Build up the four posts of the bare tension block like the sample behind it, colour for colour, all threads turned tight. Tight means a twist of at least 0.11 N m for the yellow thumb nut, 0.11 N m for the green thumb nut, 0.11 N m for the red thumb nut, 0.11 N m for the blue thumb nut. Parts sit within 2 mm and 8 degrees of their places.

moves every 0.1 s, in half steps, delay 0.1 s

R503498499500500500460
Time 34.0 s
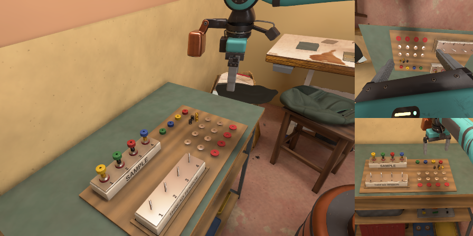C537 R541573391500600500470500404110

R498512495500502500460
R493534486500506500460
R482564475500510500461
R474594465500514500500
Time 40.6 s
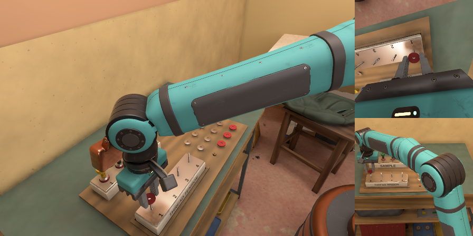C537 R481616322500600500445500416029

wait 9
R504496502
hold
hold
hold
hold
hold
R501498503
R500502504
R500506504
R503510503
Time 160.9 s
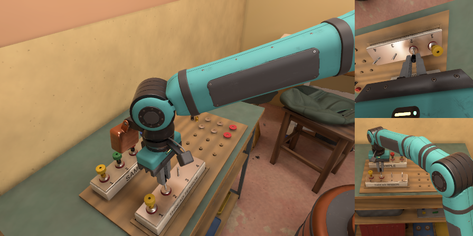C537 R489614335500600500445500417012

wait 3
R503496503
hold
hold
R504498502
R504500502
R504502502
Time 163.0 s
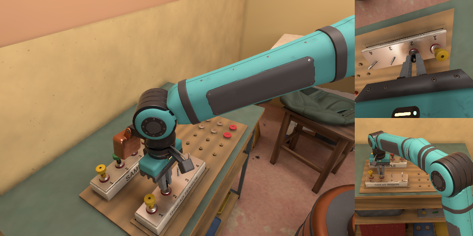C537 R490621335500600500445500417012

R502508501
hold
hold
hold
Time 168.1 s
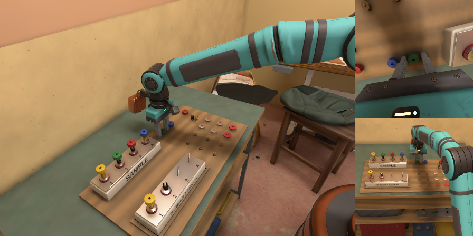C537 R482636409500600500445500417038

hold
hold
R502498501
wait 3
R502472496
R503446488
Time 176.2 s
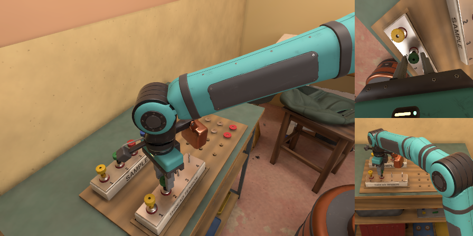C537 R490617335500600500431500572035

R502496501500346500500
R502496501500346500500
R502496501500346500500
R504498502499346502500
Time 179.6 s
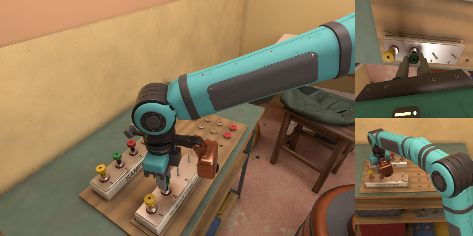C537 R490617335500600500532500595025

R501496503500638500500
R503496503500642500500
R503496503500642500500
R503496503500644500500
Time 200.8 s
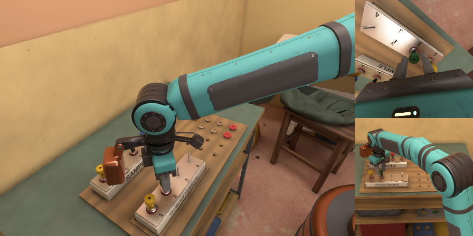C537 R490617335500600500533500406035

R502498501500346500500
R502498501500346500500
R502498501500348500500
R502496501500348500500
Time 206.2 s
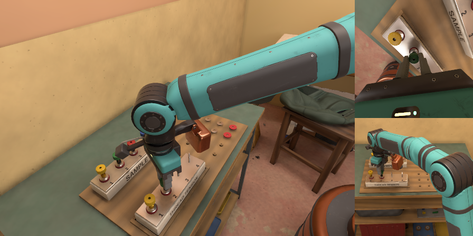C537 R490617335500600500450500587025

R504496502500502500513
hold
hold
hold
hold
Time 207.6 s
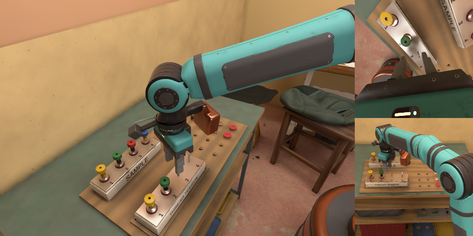C537 R497610344500600500445500583041

R548502556501450498500
R550502556502450501500
R550502556502450501500
R550502556502448501500
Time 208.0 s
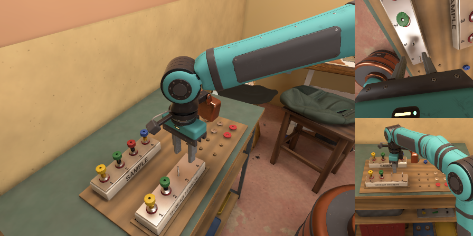C537 R504610353500600500424500565041

R548502556500448500500
R548504556500448500500
R549506554500448500500
R549508554502448501500
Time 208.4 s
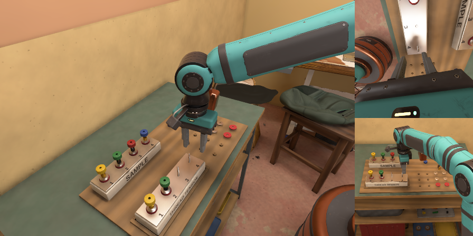C537 R511611361500600499409500541041

R549508554502448501500
R548512556502448501500
R546514555500450500500
R546518555500450500500
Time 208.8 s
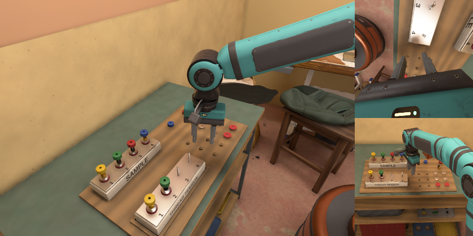C537 R519613370500600500401500514041

R547518553500450500500
R547520553502448501500
R548520551502448501500
R545520552503448499500
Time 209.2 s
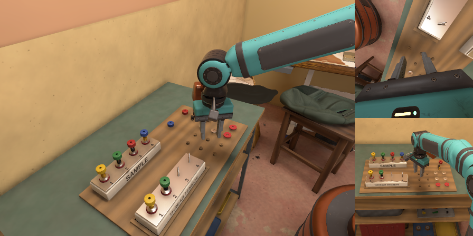C537 R526616378499600500401499486041

R548520551501448498500
R545520552500448500500
R547520553500448500500
R545520552502448501500
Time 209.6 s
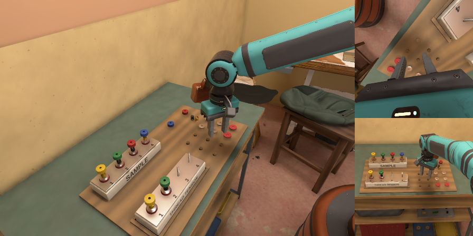C537 R533620387500600500409500459041

R545520552502448501500
R546522550500450500500
R544526549500450500500
R541530546500450500500
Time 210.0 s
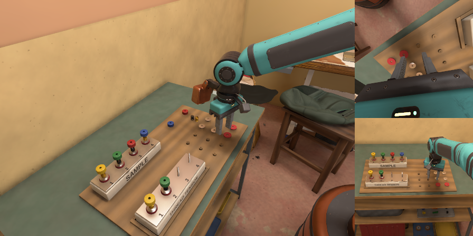C537 R540624395500600500424500435041

R532536536500454500500
R521534522502462501500
R510526511502476501500
hold
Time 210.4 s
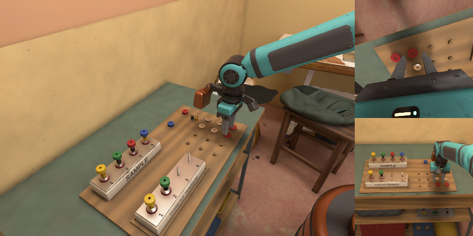C537 R544629400500600500442500418041

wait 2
R501496498500500500500
hold
R501504498
R503516499
R503526499
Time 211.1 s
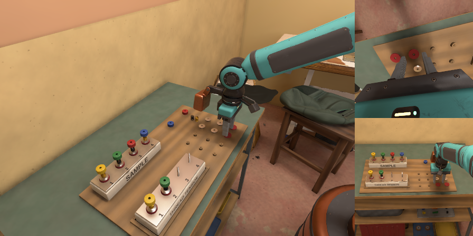C537 R544630401500600500445500417041

R503528499
R501522498
hold
R501504498
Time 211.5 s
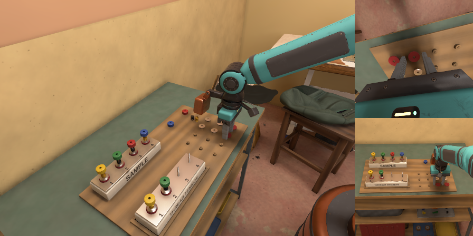C537 R545635401500600500445500417041

hold
R503498499500500500460
hold
hold
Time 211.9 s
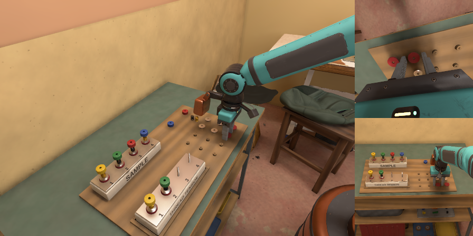C537 R545636401500600500445500417029

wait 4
R501498498
R499498497
hold
hold
R501498498
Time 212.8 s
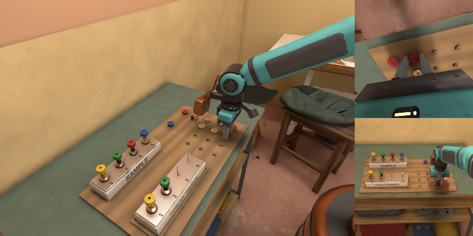C537 R545636401500600500445500417029

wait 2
R500476496
R496452489
R476430470
R456424446
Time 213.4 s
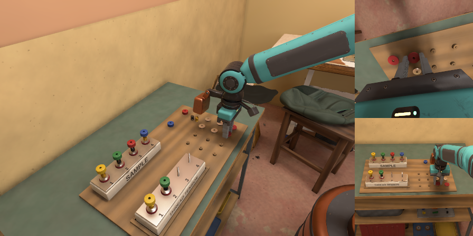C537 R544632400500600500445500417029

R433430423
R421442409
R414448402
R411452398
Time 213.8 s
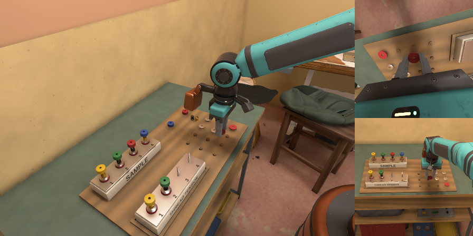C537 R534622389500600500445500417029

R412452397
R412456397
R410464396
R408472395
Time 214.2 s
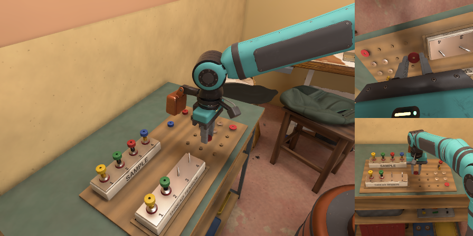C537 R520615373500600501445500417029

R410484396
R413492399
R423500410
R437508425
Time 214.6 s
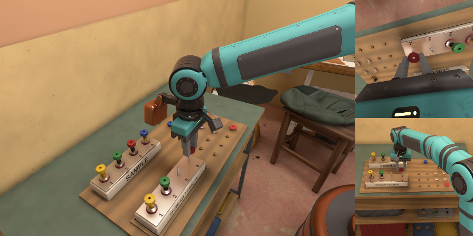C537 R506612357500600501445501417029

R455516448
R475522467
R489518484
hold
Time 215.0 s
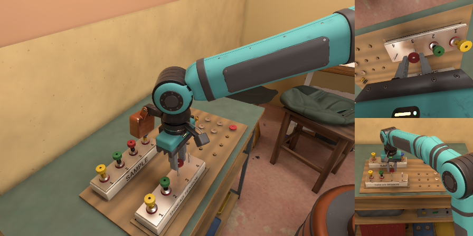C537 R498615348500600500445500417029

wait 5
R501496503
hold
hold
R503498503
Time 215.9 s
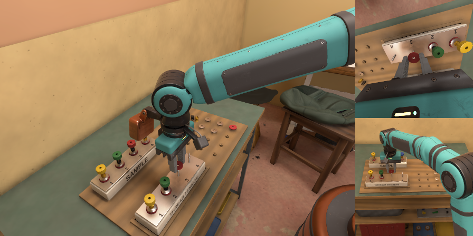C537 R498616348500600500445500417029

R503500503
R503504503
R502508501
R502510501
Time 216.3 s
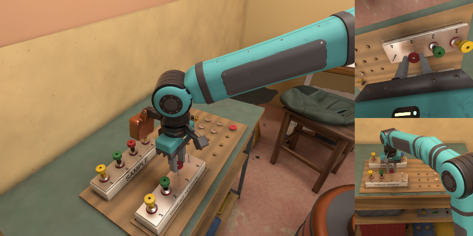C537 R498616348500600500445500417029

R502512501
R502512501
R502512501
R502512501
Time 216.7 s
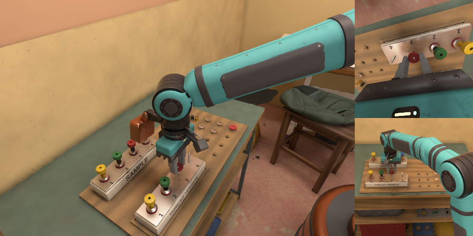C537 R498619348500600500445500417029

R502512501
R502514501
R502514501
R502514501
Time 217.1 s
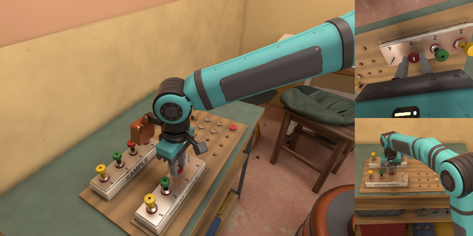C537 R498621348500600500445500417029

R502514501
R502514501
R502514501
R502514501
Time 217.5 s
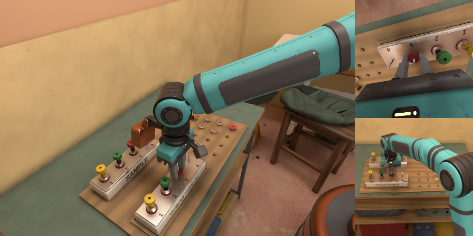C537 R498623348500600500445500417029

R502512501
R502512501
hold
hold
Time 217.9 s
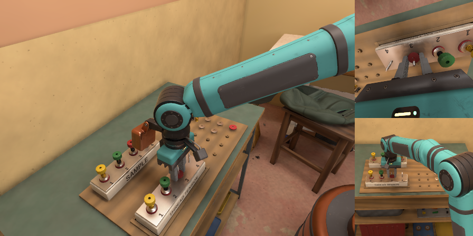C537 R498626348500600500445500417029

hold
hold
R502498501500500500512
hold
hold
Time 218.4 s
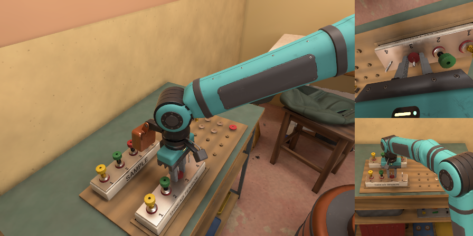C537 R498627348500600500445500417039

hold
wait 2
R503474499
R502448501
R505422504
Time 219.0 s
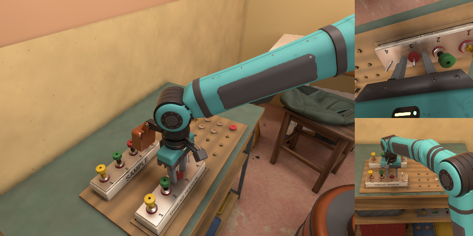C537 R498626348500600500445500417041

R510412513500500500496
R524428536
R539450565
R555474594
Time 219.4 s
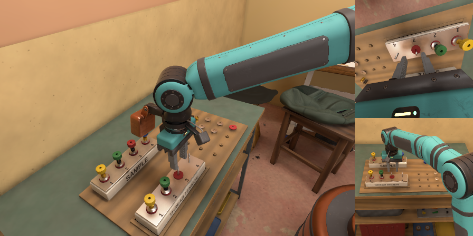C537 R500613351500600500445500417037

R566490609
R573500619
R574512621
R574524621
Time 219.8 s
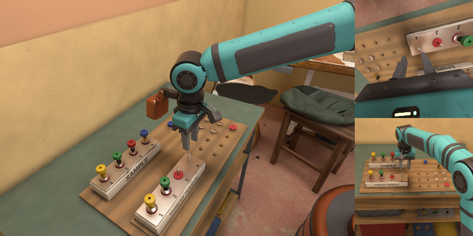C537 R509612367500600500445500417037

R572532620
R571540618
R570542615
R569542613
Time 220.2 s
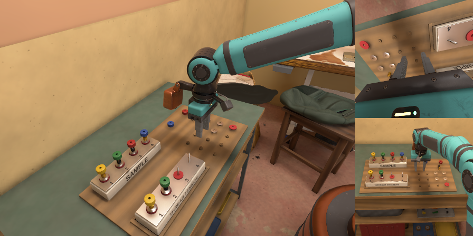C537 R520617386500600499445499417037

R566542609
R557542594
R547542577
R532540551
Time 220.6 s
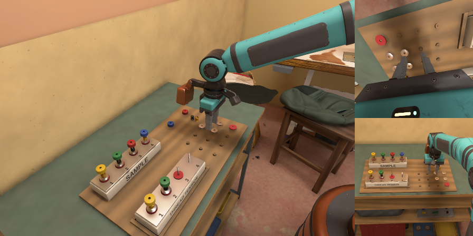C537 R530624403500600499445499417037

R520536528
R510524513
hold
hold
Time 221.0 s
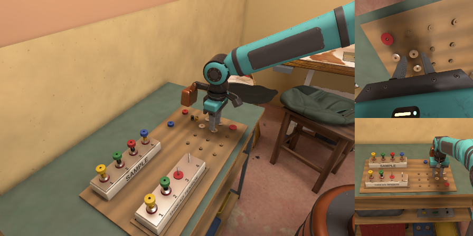C537 R533630408500600500445500417037

R501500498
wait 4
R502498496
hold
hold
R501510498
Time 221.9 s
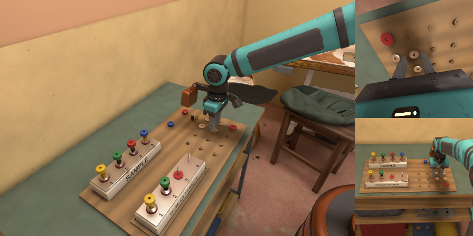C537 R533631408500600500445500417037

R501520498
R499528497
R501526498
R501516498
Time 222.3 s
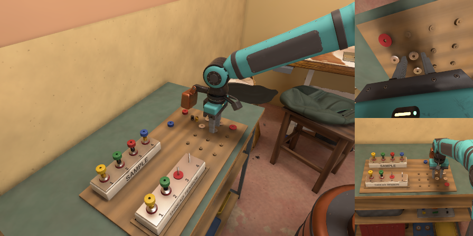C537 R533633408500600500445500417037

hold
hold
R500498500500500500463
hold
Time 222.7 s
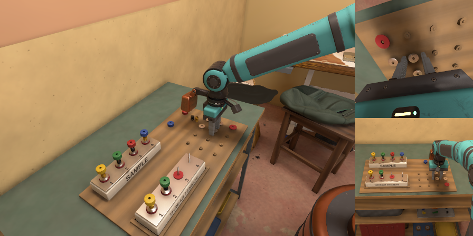C537 R533636408500600500445500417037

hold
hold
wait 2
R500474496
R496452489
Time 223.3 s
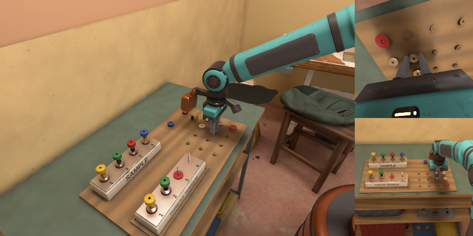C537 R533636408500600500445500417025

R482430466
R468424438
R451432411
R441440394
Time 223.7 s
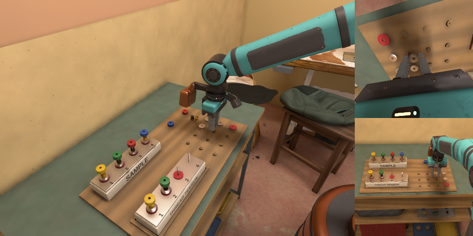C537 R531628404500600500445500417025

R435446387
R434450385
R433452382
R433456382
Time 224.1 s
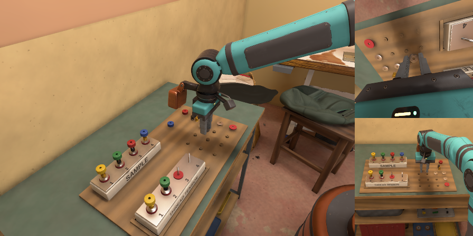C537 R521619388500600500445501417025

R432464379
R432474379
R432484381
R434492385
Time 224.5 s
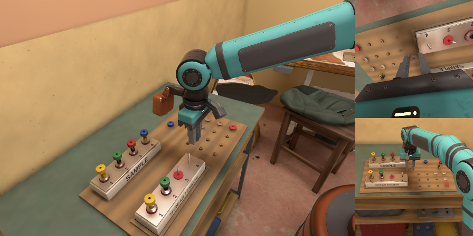C537 R510613369500600500445501417025

R441500398
R452510414
R467518440
R481522463
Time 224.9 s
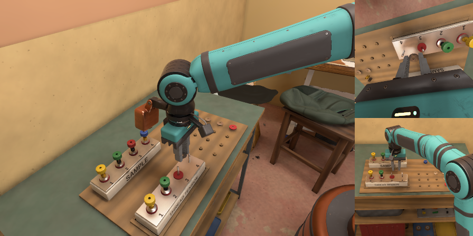C537 R501613352501600500445501417025

R492518483
R498510495
hold
hold
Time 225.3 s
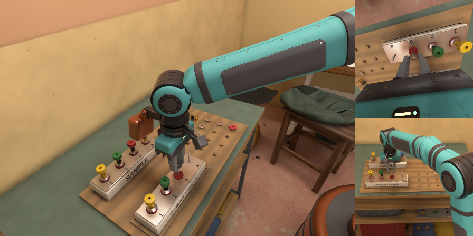C537 R498616348500600500445500417025

hold
hold
hold
R503496503
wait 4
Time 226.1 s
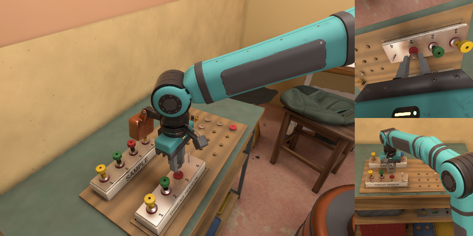C537 R498616348500600500445500417025

R502498501
R502500501
R502504501
R504508502
R504510500
R503512499
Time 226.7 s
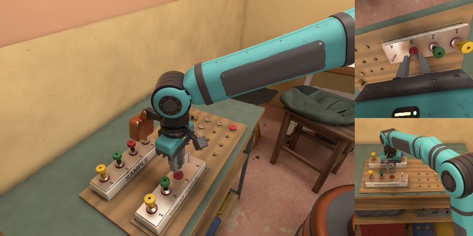C537 R498617348500600500445500417025

R502512501
R500512500
R502514501
R502512501
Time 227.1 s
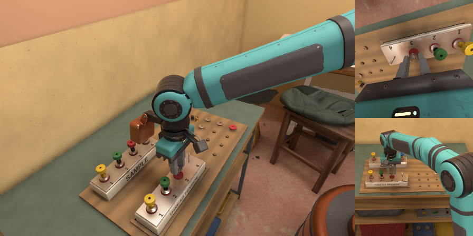C537 R498619348500600500445500417025

R502514501
R502512501
R502514501
R502514501
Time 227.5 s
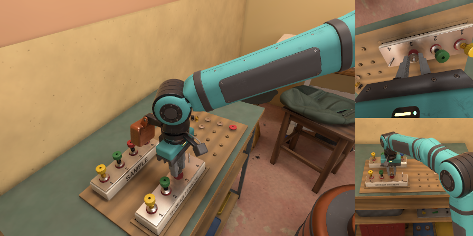C537 R498622348500600500445500417025

R502514501
R502514501
R502512501
R502508501
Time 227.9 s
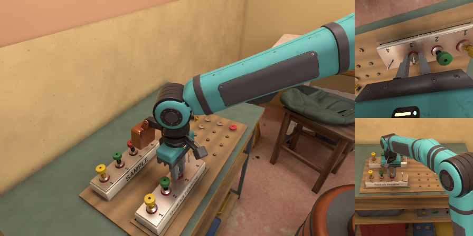C537 R498625348500600500445500417025

hold
hold
hold
R502498501500500500512
hold
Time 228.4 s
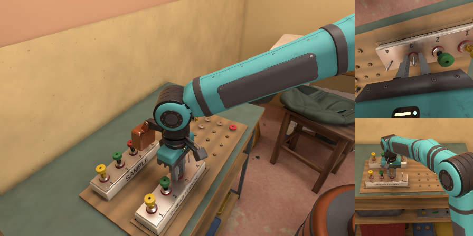C537 R498626348500600500445500417025

hold
hold
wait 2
R503474499
R502448501
